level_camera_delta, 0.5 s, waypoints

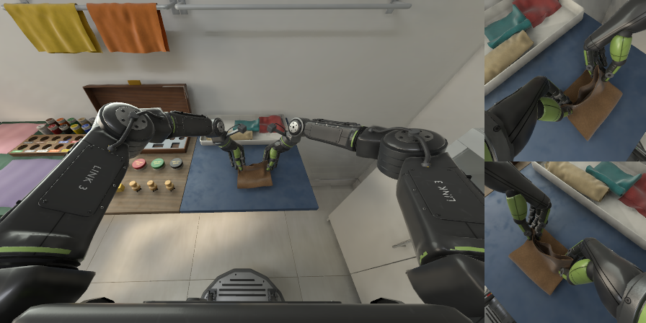R 109 550 442, -24 80 -55, -34 46 82, 0, tips 15 41 124, 21 55 125, 4 53 125, -13 49 121, -27 51 109. L -3 554 451, 25 81 -53, -37 -43 -83, 0, tips 15 -39 126, 22 -52 126, 3 -49 126, -12 -47 122, -27 -49 109. Base. Head 0 49. Camera 1391, 0 75 66, 100 0 0

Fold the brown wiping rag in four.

R500510508493500499500t501504499i500497498m500499499r500500500l500500500 L500510511494499505500t501489497i499507498m501504498r500499500l500500500 B500500500
